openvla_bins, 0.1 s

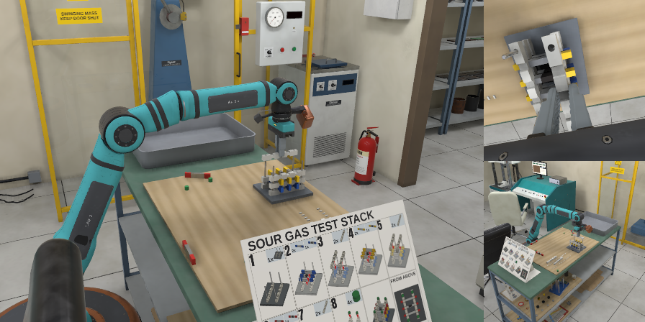R 137 -33 1611, 0 92 39, -42 -36 83, 13. Base. Camera 758, 1 -92 -39

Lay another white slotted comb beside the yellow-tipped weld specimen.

128 133 131 128 128 128 1 128 128 128
